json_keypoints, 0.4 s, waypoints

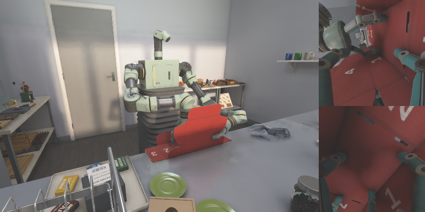R 494 -50 796, 0 0 -100, -100 1 0, 116, tips 0 -66 146, 57 33 146, -58 32 146. L 550 58 847, -1 -97 -26, -36 24 -90, 100, tips 0 58 147, 50 -29 147, -50 -28 147. Base. Camera 1175 -491 1238, -88 38 -27, 40 92 -2
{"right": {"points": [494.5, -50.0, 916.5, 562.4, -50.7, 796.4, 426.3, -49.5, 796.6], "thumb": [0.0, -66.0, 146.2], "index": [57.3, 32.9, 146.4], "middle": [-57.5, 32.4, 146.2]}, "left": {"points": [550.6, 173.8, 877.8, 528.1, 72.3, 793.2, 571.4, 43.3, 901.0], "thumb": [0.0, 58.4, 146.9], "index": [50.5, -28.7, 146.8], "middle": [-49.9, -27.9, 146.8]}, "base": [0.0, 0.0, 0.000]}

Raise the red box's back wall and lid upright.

{"right": {"points": [492.9, -51.4, 908.0, 553.7, -51.8, 788.0, 432.2, -51.1, 788.0], "thumb": [0.0, -67.2, 147.1], "index": [51.3, 29.9, 148.4], "middle": [-52.5, 33.4, 148.2]}, "left": {"points": [547.4, 174.5, 866.6, 539.4, 74.7, 778.9, 556.5, 43.5, 888.7], "thumb": [0.0, 57.8, 146.9], "index": [50.5, -28.5, 146.7], "middle": [-44.9, -24.9, 146.8]}, "base": [0.0, -0.1, 0.000]}
